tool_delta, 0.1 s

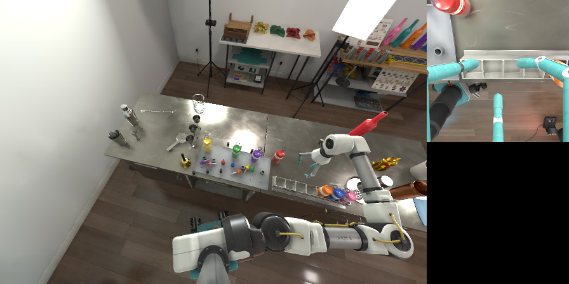R 530 908 343, 0 100 -1, 71 -1 -71, 67, tips 0 -40 199, 35 20 199, -34 20 199. Base. Camera 1140, -1 87 50, 100 1 0

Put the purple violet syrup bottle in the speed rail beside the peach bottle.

R484429498501500500500t500500500i500500500m500500500 B500500500
